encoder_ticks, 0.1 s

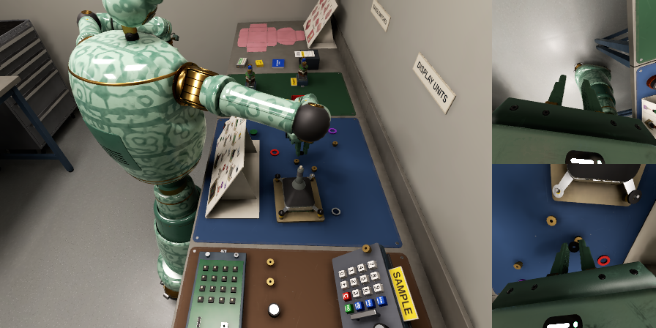R joints 55 90 -80 117 -126 76 -41, 308 -448 82, 1 0 -100, -77 64 -1, 20. L joints 101 64 -105 117 118 -97 79, 399 301 191, 0 0 -100, -7 -100 0, 30. Torso joints 417. Base. Camera -462 -746 848, 56 42 -71, 55 -83 -5
2678,3068,1132,3378,616,2912,1579,20,3194,2777,850,3384,3388,948,2943,30,417,0,0,2048

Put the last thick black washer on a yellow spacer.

2661,3136,1123,3366,668,2862,1618,15,3194,2776,850,3384,3388,948,2943,30,417,0,0,2048
